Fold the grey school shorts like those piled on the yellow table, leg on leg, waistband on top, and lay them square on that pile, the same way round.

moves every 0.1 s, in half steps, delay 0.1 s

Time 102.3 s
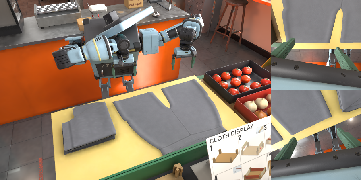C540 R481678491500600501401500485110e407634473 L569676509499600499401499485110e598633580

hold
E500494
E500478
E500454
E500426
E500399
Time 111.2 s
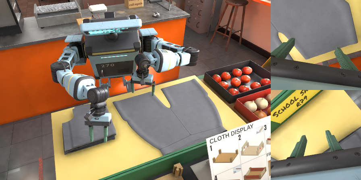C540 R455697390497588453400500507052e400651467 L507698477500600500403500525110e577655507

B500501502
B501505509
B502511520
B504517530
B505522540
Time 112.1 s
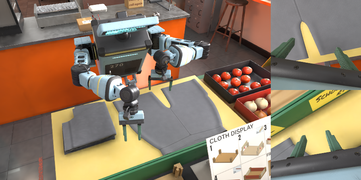C540 R507697393506588453401500488052e442651458 L541698489500600500400500506110e607655535

B506536565
B506536565
B506535564
B506533561
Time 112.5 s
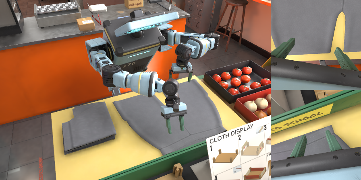C540 R558697407515588455405500469052e482651458 L574698508500600500401500486110e629656567

B506531557
B505528550
B504524543
B504519534
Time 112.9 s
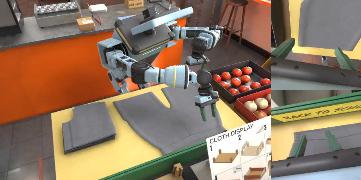C540 R595697425521588458411500455052e508651463 L595698526500600500404500471110e639656588

B503513525
B502507515
hold
hold
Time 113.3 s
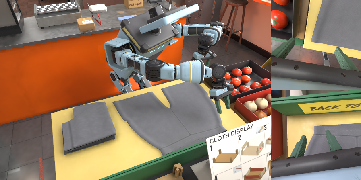C540 R614697436524588460415500448052e523651467 L605698537500600499407499463110e644656603

hold
hold
hold
R501512496 L499512501500500500491
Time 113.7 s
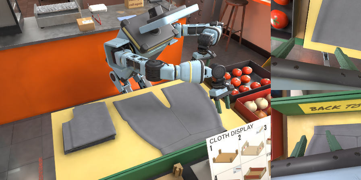C540 R613697436525588460415500448052e523651467 L605698537500600500407500464110e644655602

R503526491 L496526501500500500478
R504538487 L494538503
R505544486 L493544504500500500486
R504548484 L493548504
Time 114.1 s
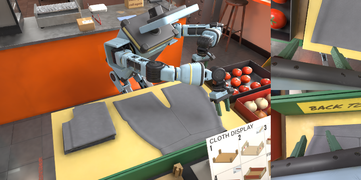C540 R614703434524588460415500448052e524655467 L604704537500600500407500463081e644659603

R504548484 L492548503500500500486
R507548484 L492548503
R505546486 L493546504500502500491
R504538487 L494538503
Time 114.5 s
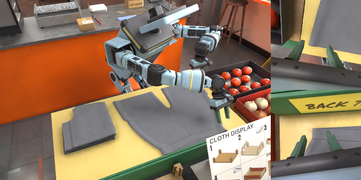C540 R615714431524588460415500448052e526661468 L602715538500600500407500464054e644665603

R503530491 L494530503
R503516494 L496516501
L499504501
L500500500
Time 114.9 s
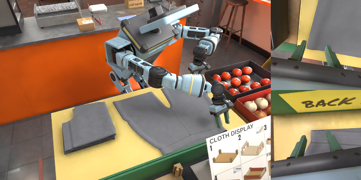C540 R616719429524588460415500448052e527663469 L602720539500600500407500464052e644667603

hold
R500500500500502500500
hold
R500504500 L500504500e500494500
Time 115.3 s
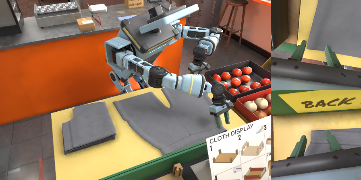C540 R616719429524588460414500449052e527663469 L602720539500600500407500464052e644668603

R500510500 L500510500
R500518500 L500514500
R503522500 L501520501
R503524500 L501522501
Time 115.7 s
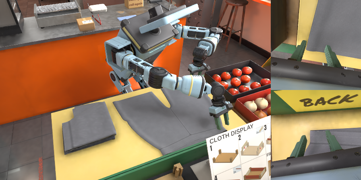C540 R616722429524588460414500449052e528665469 L602723539500600500407500464052e644668603

R501524501 L501522501
R500522500 L500520500
R501518499 L500518500
R501514499 L500512500
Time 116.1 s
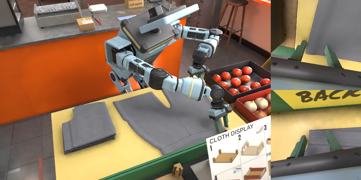C540 R616727429524588460414500449052e529668470 L602727539500600500407500464051e644670603

hold
hold
hold
R500504500 L500508500
R500504500500500500495 L500506500501500499496
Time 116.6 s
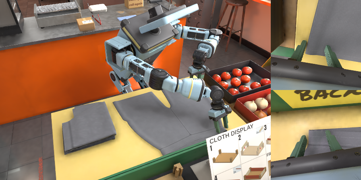C540 R616728429524588460414500449052e529668470 L602727539499600499407499464051e644671603

R499504499 L499504499
R497504497500500500495 L497506500501500499495
R497504497 L496506499
R497504497500500500495 L496504499501500499495
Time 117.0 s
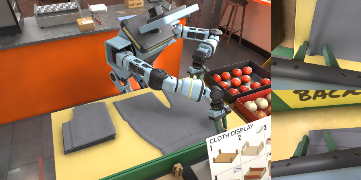C540 R616728429524588459414500448042e528668470 L601727538499600499407499464042e644671603

R494504494 L494506497
R494504494501500499495 L496506499501500499495
R494504494 L494506500
R496504496501500501495 L494506500500500500495
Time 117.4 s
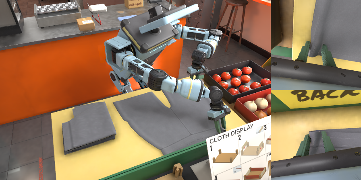C540 R615728428525588460414500448032e527668468 L600727538500600500407500464032e644671601

R494504494 L493506499
R496504496500500500495 L494506497501500499495
R493504496 L494506497
R494506494500500500495 L496506499503500500495
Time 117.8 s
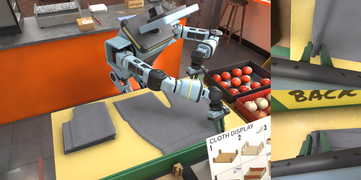C540 R613728428524588460415500448022e526668468 L599727537500600499407500464022e643671600

R494506494 L494506500
R494504494500500500495 L494506500500500500495
R494506494 L493506499
R494506494500500500493 L493506499500500500493
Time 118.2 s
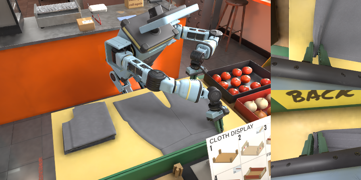C540 R613728427525588460415500448013e525668467 L598727537500600499407500464014e643671599

R493506493501500501493 L493506499501500501493
R493506493 L491506497501500501494
L494506497501500499494
L497506500501500499495
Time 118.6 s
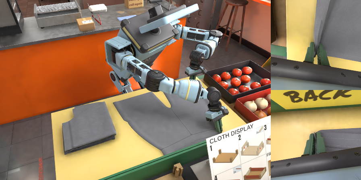C540 R611728426525588460415500448006e524668466 L597727536500600500407500464010e643671598

L500506500500500500495
L500506500501500501495
hold
hold
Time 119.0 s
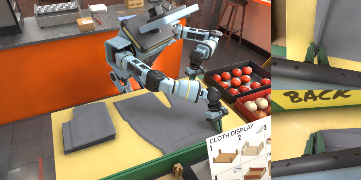C540 R611728426525588460415500448006e524668466 L597727536500600500407500464009e643671598

R499498496500502500500 L496486499500500500500
R499492496 L491464497
R496484496500504500500 L489448494e498466487
R497478497500504500490 L484440493
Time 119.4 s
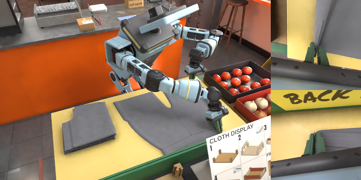C540 R611726426524589460414500449005e523666465 L595720536500600500407500464009e643667596

R499474499 L480434492
R497472500500502500500 L476432490
R494472497500504500500 L470432488
R494472497500504500500 L464434485
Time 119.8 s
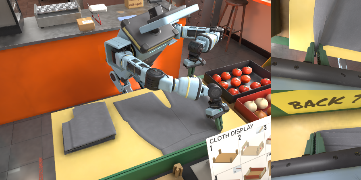C540 R610720426523589459413500451004e522663465 L590705534500600500407500464009e641659591

R493472499500504500500 L460436481
R493472499500504500500 L457440481e477456458
R490474496500504500500 L454448481
R489476497499504499500 L452454481
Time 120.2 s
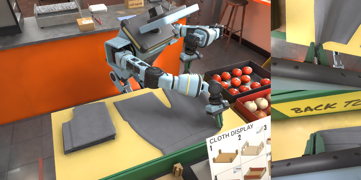C540 R608714425522589459411500454004e521660464 L580692530500600500407500464009e636650582

R489480497 L454462481
R491482497500502500500 L456468482
R493484496501504501500 L460474484
R493488496 L466480486
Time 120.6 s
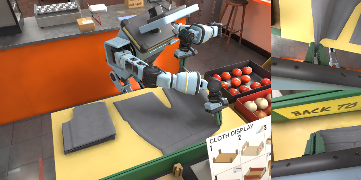C540 R606710425521589458410500456004e519658463 L571685526500600500407500464009e629645573

R496494499 L480488492
hold
hold
hold
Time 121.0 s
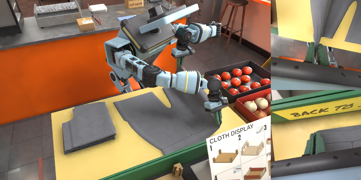C540 R606709424521589458410500456004e519657463 L568683525500600500407500464009e628644571

hold
hold
hold
hold
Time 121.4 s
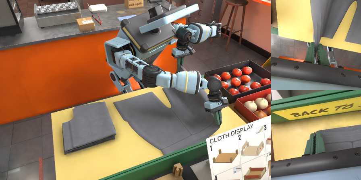C540 R606709424521589458410500456004e519657463 L568683525500600500407500464009e628644571

hold
hold
hold
hold
hold
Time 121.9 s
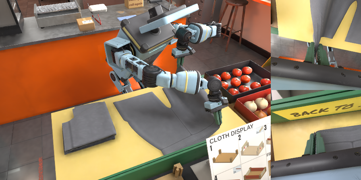C540 R606709424521589458410500456004e519657463 L568683525500600500407500464009e628644571

hold
hold
hold
hold
B499497500
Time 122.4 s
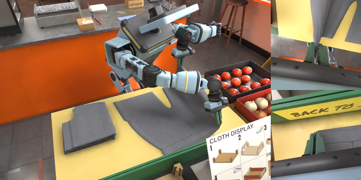C540 R606709424521589458410500456004e519657463 L568683525500600500407500464009e628644571

B497493500
L499500499 B495488500
B493483500
B491479500
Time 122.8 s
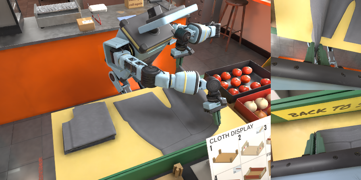C540 R602709423520589458410500456004e514657461 L565683523500600500407500464009e623644569

B489475499
B488472499
B487469500
B486467500
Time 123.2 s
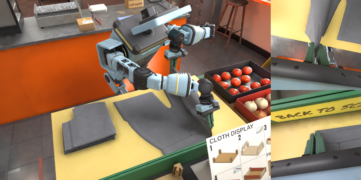C540 R590709418521589458410500456004e501657456 L553683519500600500407500464009e611644564

B485465500
B484463500
B484463500
B484464500
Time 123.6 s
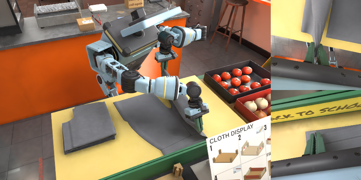C540 R574709412521589458410500456004e485657450 L537684513500600500407500464009e594644558

B485465500
B486466500
B487468499
B487471499
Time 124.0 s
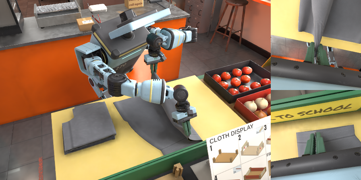C540 R559709406521589458410500456004e470657444 L521683507500600500407500464009e579644552

B489474500
B491478500
B493483500
B494487500
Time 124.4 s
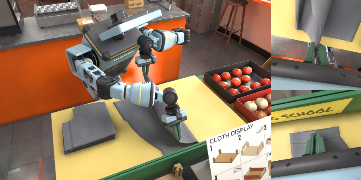C540 R547709402521589458410500456004e460657440 L510683502500600500407500464009e569644548

B496492500
B498496500
hold
hold
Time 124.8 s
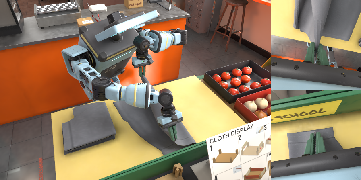C540 R544709401521589458410500456004e457657439 L507683501500600500407500464009e567644548

hold
hold
hold
hold
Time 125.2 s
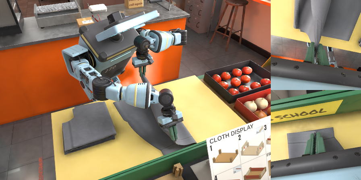C540 R545709401521589458410500456004e457657439 L507683501500600500407500464009e567644548

hold
R499502499501500496500 L486506495
R494504497506502491500 L470514488
R491508494508502489500 L462520482
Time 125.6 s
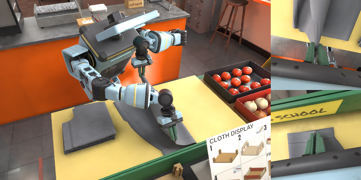C540 R544709401522588459410502456004e457657439 L505684501500600500407500464009e566644547

R491510494510502487500 L457524481500500497500
R493512496510500484500 L456528480
R491512494510502484500 L453534480
R491514494511502483500 L452538478500500500500
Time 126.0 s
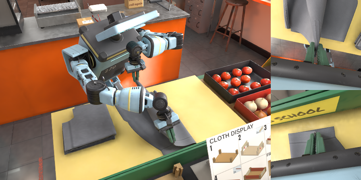C540 R542712399532588466410516459004e449660434 L495691496501600501407501464009e558646537

R493514496511502480500 L452542478
R491516494511502480500 L454546481500500497500
R493518496512502481500 L457548481
R494518497514502480500 L462552482
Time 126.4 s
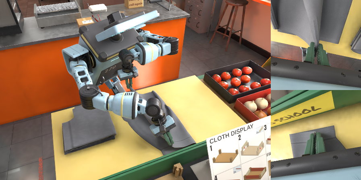C540 R540715398544586473413532462004e441665430 L484701491503600501407503464009e549651529

R496520496511502480500 L467554485500500500500e470522476
R496520496510500481500 L471552486e470516479
R494520497511500483500 L474550489500500497500e476524482
R497516497511502483500 L480550492e479524485
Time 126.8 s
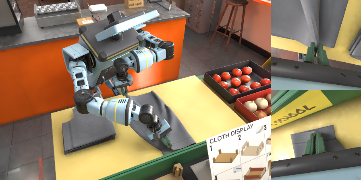C540 R539719397555581479419547466004e434670428 L478713488504600502407504464009e543656524

R497520497510502487500 L484548493
R500510497507502487500 L489538492
R499514499507500490500 L490534496
R499508499503500494500 L494520497
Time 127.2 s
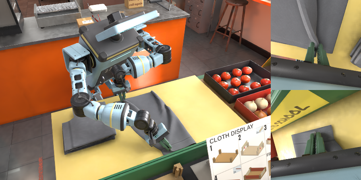C540 R539723397562577484423557471004e431674428 L475722487504600502407505464009e540661522

hold
hold
hold
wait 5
R496500499501500499500 L493502499
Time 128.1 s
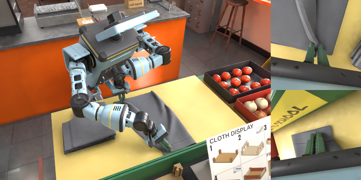C540 R539723397563576484423557471004e430674428 L475723486504600501407505464009e540661522

R494502497501500499514 L486504497500500503516
R491500497 L484504496497500506500
R491496497500500500519 L487500496496502507528
R487490496 L489496497
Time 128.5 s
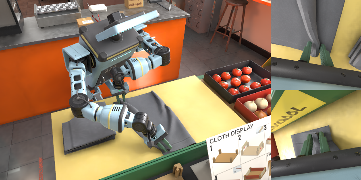C540 R537723397563576484424558471025e429674427 L472723486502600500407502464032e539662521

R482486496500500500513 L489492497500500503521
R475476498 L490482496
R473466502500500503515 L494470497500500500506
R469456506499498510500 L500458497
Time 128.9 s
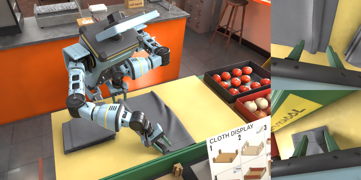C540 R533719396563576484423557471051e424672426 L470720485500600500407500464065e538661521

R468450513496498518506 L506450497
R468444519498498525500 L514440497
R472444523499496527500 L521440498e514464511
R483464517 L516462498
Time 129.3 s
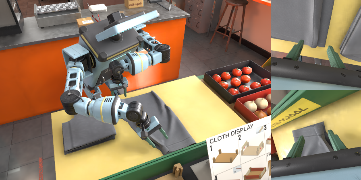C540 R526707399552584483417545469065e423663426 L472709484500600500406500465065e540654522

R494488506500500506500 L506486500
R499502499500500503500
hold
hold
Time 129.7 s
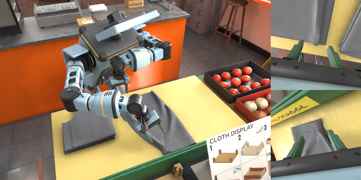C540 R525704400548586483415541467065e423662426 L473705484500600500406500465065e540653523

hold
hold
R492498503503506500513 L511498500500506500513
R485496507504514501500 L524496501500514500500
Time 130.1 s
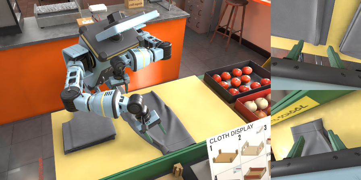C540 R524704401547587483414541469067e423662426 L474705484500600500406500466067e541653523

R480494509506518503500 L533494504500518500500
R480496512507518504500 L535494504500520500500
R478496512507520504500 L540494502500522500500
R476494513507522504500 L542494502501524499500
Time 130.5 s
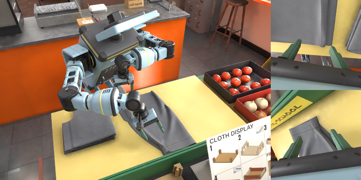C540 R519703403542589481410540484078e420660425 L482704485500600499402500481078e547654527

R473494516510524504500 L544494501501526499500
R471494519510526504500 L548494499500528500500
R471496522510528504500 L551494499500528500500
R471496525511528505500e492484500 L552494498501530499500
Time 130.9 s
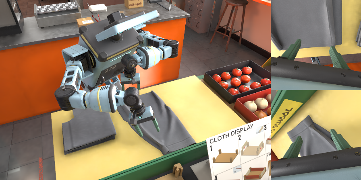C540 R513702407536591479407537505078e417659425 L493703485500600499400500502078e554654532

R471496525510528507500 L552494495501532499500
R468496527510530507500 L554494493500532500500
R469498529511532505500 L554496493500532500500
R469498532513532507500 L555498492501534499500
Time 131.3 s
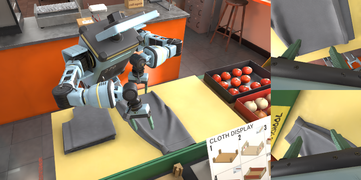C540 R506701413527594479410532529078e415656425 L504701484500600500403500526078e560655537

R469498534513532507500 L555498489501534499500
R471498536511532505500 L554498488500534500500
R472500537511532505500 L552498486500536500500
R472502540513532507500 L552498484500536500500
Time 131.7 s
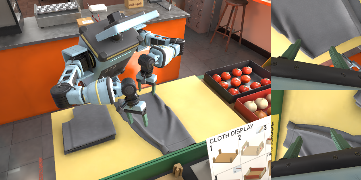C540 R500701421517597482418524552078e413655425 L516701481500600500414500551078e564657541

R472502540513532507500 L549500484501534499500
R475502540511530505500 L548502482501532499500
R477502541511530505500 L545504482500532500500e507496510
R478504540511528505500 L544502481500532500500e503498503
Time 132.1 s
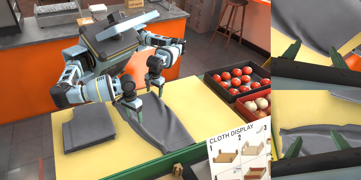C540 R494701430510599488432515572078e413655425 L527701477500600500429500571078e566657543

R479504539511528505500e497494500 L541502481500530500500e503502503
R482504538510526504500 L536504480500528500500
R482502538509524506500 L535502478500526500500
R484506537509522506500 L532504481500524500500
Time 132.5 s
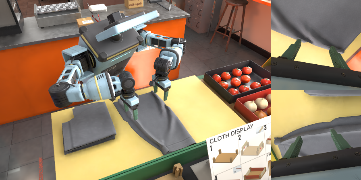C540 R491702437505600493446509584078e412654426 L534702473500600500444500583078e566657543

R486506534509520503500 L529504481500522500500
R489504531509520503500 L525504483499522499500
R489504528507518504500 L522504485500518497500
R490504524504514504500 L520504488501514499500
